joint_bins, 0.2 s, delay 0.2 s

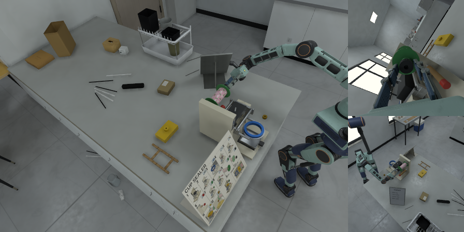R joints -13 71 23 60 67 81 99, 485 509 271, -47 88 -3, 63 31 -71, 51. Torso joints 371. Base. Camera -332 1090 1243, 61 -15 -78, -38 -92 -11

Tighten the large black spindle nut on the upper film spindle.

131 130 136 126 119 125 46 94 128 128 128 128
